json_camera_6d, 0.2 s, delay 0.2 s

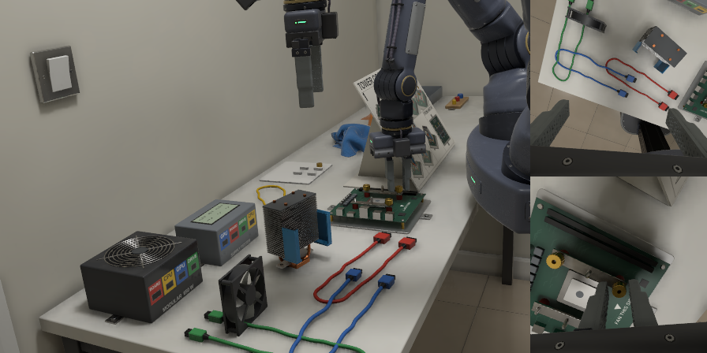R 295 19 1298, 10 95 30, 99 -11 2, 23. L 71 -129 893, 10 95 31, 20 -32 93, 110. Base. Camera 500, -10 -95 -31
{"right": {"position": [0.295, 0.019, 1.298], "rotation": [-0.055, -0.300, 0.952, 0.994, -0.112, 0.022], "gripper": 0.023}, "left": {"position": [0.071, -0.129, 0.893], "rotation": [-0.975, 0.032, 0.220, 0.199, -0.320, 0.926], "gripper": 0.110}, "base": [0.000, 0.000, 0.000]}

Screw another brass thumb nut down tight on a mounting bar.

{"right": {"position": [0.295, 0.019, 1.298], "rotation": [-0.858, -0.073, 0.509, 0.504, -0.315, 0.804], "gripper": 0.023}, "left": {"position": [0.071, -0.129, 0.893], "rotation": [-0.975, 0.032, 0.220, 0.199, -0.319, 0.927], "gripper": 0.110}, "base": [0.000, 0.000, 0.000]}
